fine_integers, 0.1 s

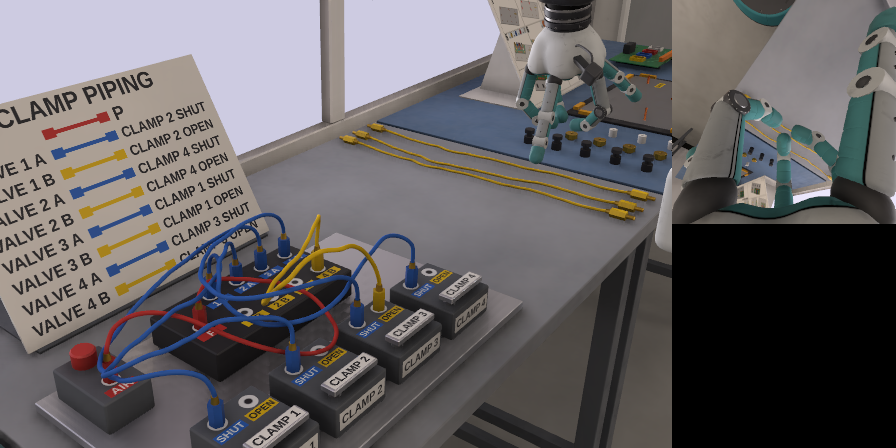R 411 -162 189, -4 -16 -99, 98 -20 0, 18, tips 0 -17 132, 111 -36 131, 10 13 133, -10 14 133, -112 -37 129. Base. Camera -2 843 558, 57 -69 -45, -77 -64 -1
41055,-16246,18926,23479,19210,-1970,1794,0,-1701,13242,11060,-3613,13125,1019,1333,13270,-1025,1371,13275,-11249,-3671,12922,0,0,0

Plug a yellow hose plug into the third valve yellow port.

40704,-19714,17772,20936,22072,-1450,1843,0,-1733,13275,11313,-3688,12871,1049,1335,13293,-1044,1407,13299,-11254,-3644,12907,-3,3,4
